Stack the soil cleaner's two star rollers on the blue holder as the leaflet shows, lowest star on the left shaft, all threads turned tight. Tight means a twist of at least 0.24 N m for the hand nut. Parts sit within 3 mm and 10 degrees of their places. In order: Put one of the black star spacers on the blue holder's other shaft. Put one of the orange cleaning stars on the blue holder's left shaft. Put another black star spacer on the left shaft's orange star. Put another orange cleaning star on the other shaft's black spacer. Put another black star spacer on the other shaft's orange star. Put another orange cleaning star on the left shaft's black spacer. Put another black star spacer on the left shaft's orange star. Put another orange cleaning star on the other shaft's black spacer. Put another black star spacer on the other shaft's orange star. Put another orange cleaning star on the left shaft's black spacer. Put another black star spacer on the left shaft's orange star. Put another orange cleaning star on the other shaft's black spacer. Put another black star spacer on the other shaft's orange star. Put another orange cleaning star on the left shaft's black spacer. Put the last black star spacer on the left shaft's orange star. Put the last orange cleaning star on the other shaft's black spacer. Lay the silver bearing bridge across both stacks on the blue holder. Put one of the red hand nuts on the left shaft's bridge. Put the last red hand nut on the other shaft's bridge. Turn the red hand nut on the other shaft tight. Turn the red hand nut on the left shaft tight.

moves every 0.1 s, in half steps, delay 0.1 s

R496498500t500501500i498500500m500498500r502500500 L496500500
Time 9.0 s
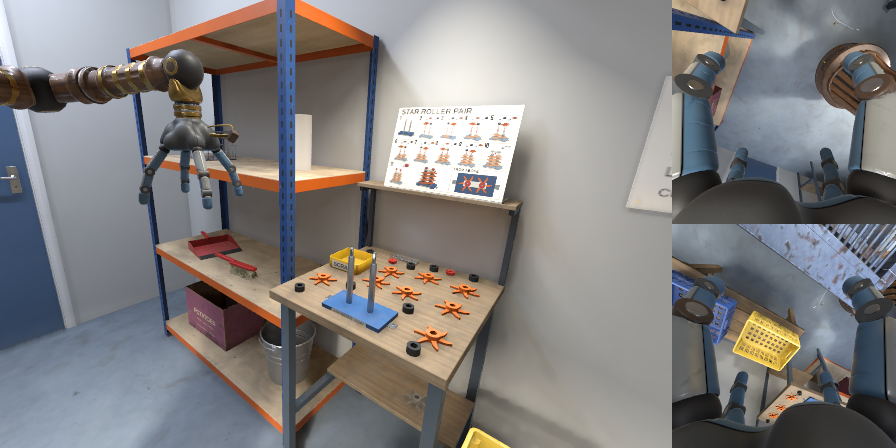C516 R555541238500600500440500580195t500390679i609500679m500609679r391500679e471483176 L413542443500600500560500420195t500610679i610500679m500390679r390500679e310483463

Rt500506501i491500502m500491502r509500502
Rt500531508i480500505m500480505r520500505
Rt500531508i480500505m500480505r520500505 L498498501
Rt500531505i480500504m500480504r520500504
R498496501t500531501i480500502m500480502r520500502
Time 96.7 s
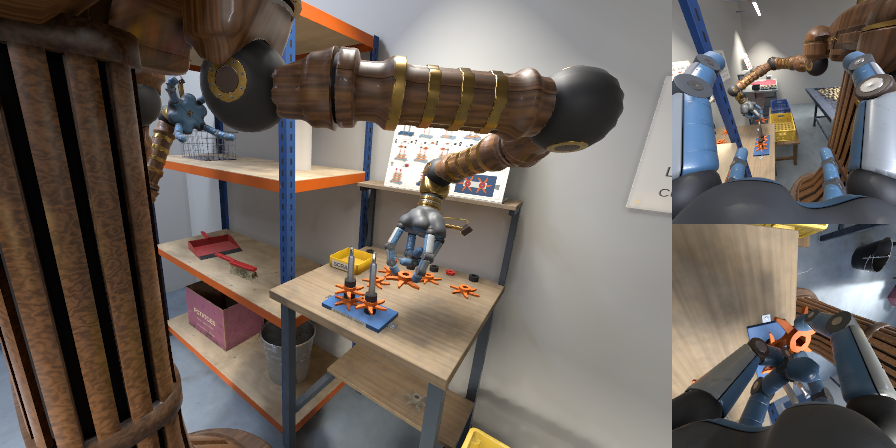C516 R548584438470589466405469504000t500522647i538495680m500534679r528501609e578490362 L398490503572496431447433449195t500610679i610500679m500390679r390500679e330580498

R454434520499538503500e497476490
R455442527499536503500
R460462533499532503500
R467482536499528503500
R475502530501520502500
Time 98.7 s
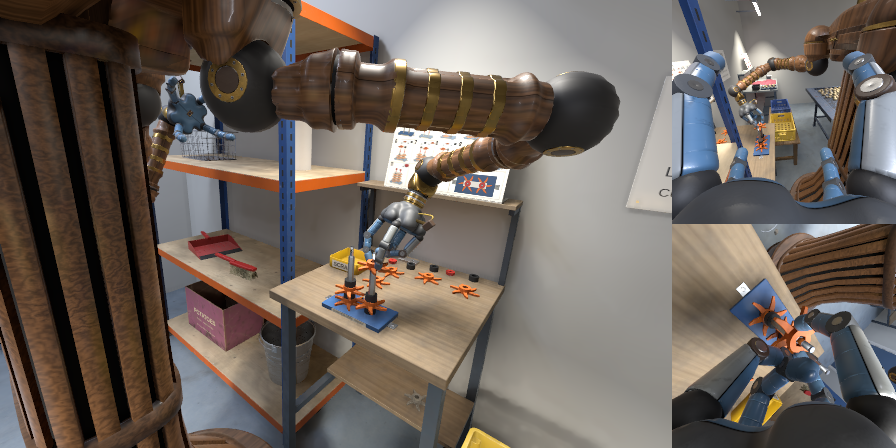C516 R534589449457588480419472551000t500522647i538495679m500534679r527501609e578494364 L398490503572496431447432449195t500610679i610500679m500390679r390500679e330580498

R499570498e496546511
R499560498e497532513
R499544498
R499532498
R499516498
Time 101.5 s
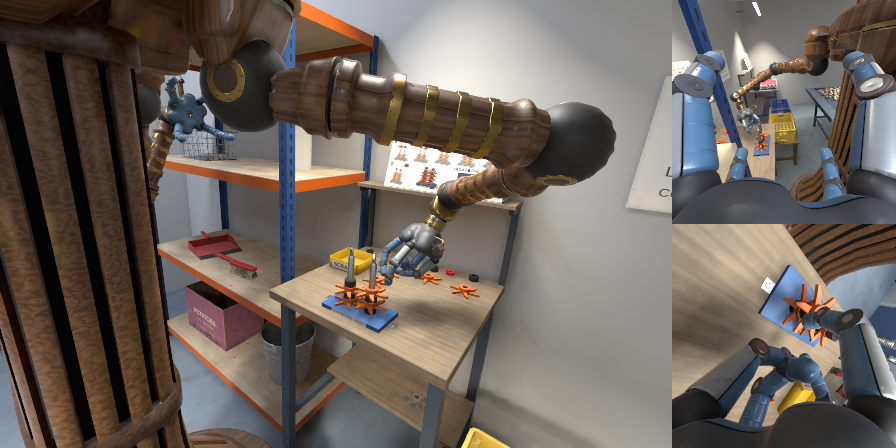C516 R551603456453588497443472577004t500523646i548500679m500547678r527501609e576505360 L398490503573496431447432449195t500610679i610500679m500390679r390500679e330580498

R553510554504552498500t500502496e497520504
R550512556504552498500e497516504
R549514558503552496500t500503495e498516510
R547514559503552496500e498514510
R545514560505552496500t500504495e499512512
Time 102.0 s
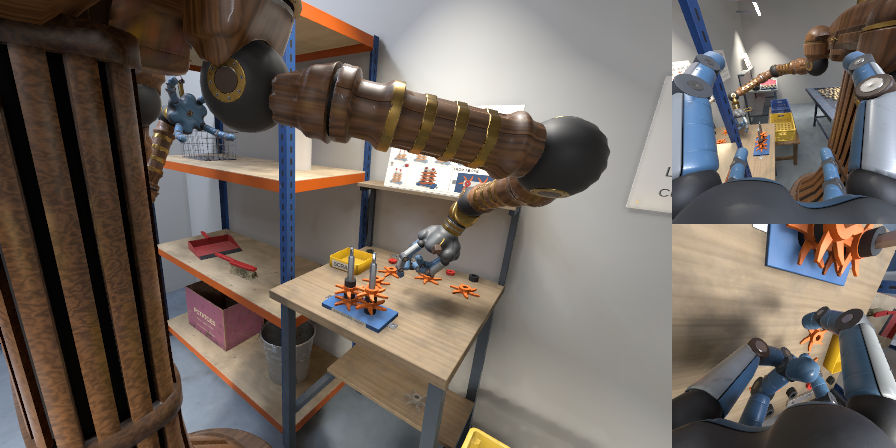C516 R565606471457589518481472594005t500522645i548500679m500547678r528501609e576508361 L398490503573496431447433449195t500610679i610500679m500390679r390500679e330580498

R544514563505552496500t500504496e500508518
R544514563503552496500t500504496e501502524
R541512565503552496500e502500530
R541512565503552496500t500503495e502496537
R539514566503552496500t500502496
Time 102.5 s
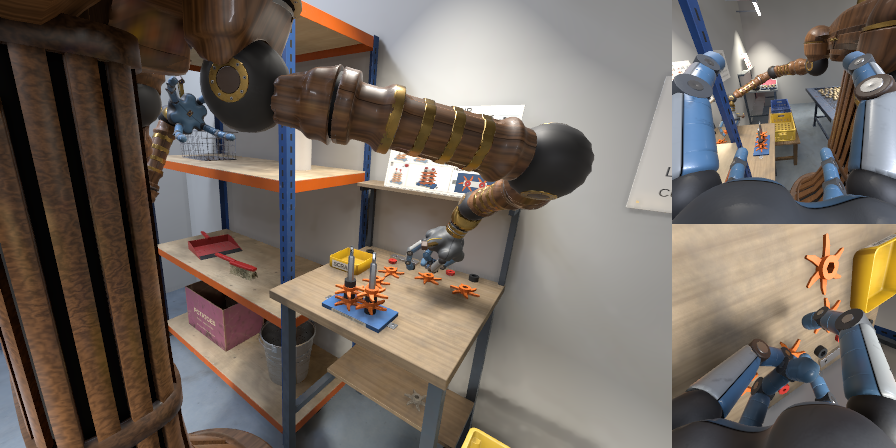C516 R580611491475589538532470590004t500523646i548500679m500547678r527501609e576509370 L398490503573496431447432449195t500610679i610500679m500390679r390500679e330580498

R540514567502552495500
R537514571502552495500t500503495e501488571
R537514571500552496500e498484577
R536512569501550497500t500504495e494488579
R534510564501546497500t500504496
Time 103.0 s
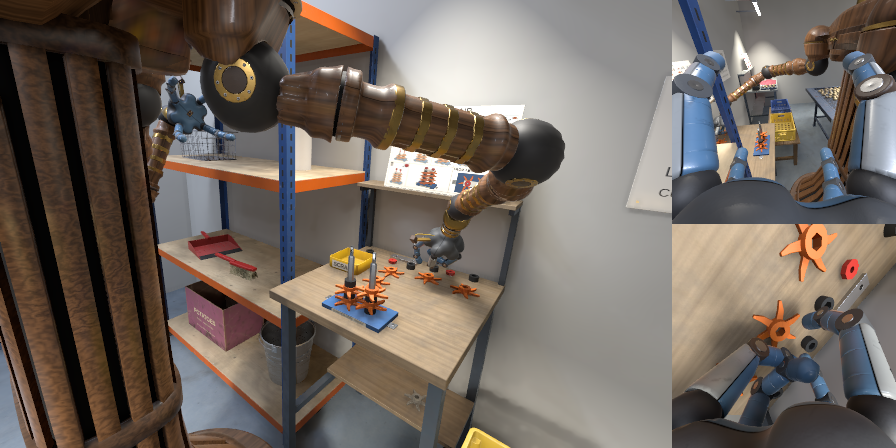C516 R592615510498589545570469565005t500522646i548500679m500547678r528501608e576507388 L398490503573496431447432449195t500610679i610500679m500390679r390500679e330580497

R526508552501536497500t500504496
R517506539501526497500
R507502519501516497500t500503495
R500500504t500502496
R497498499501500497500
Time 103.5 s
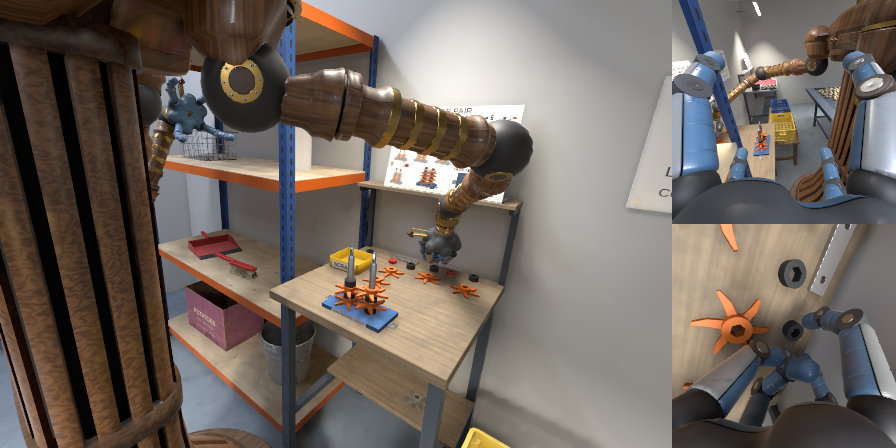C516 R599617521510589544584469545004t500523646i548500679m500547678r527501609e574507398 L398490503572496431447432449195t500610679i610500679m500390679r390500679e330580498

Rt500503495
R497502499
R499520503502502499500e495512516
R499536507502504499500t500504496
R498536505t500504496
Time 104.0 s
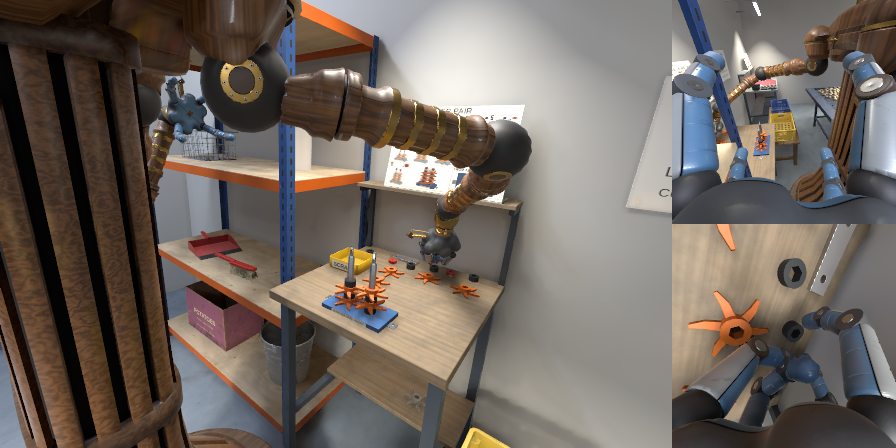C516 R599619521511589544584468544005t500522646i548500679m500547678r528501608e573507399 L398490503573496431447433449195t500610679i610500679m500390679r390500679e330580497

R500528500
R499516498
Rt500502496
hold
Rt500503495
